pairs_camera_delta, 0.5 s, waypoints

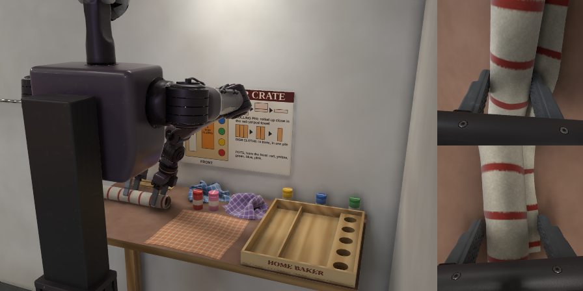R -229 200 1598, -32 87 38, 37 -26 89, 63. L -345 189 1643, -20 95 -25, 32 30 90, 45. Base. Camera 672, 0 -96 -28

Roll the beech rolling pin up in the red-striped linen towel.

R: position x=+0 y=+0 z=-1 | L: position x=-1 y=-1 z=-1 rotation rx=-0.2 ry=+0.0 rz=+0.1 grip=+15
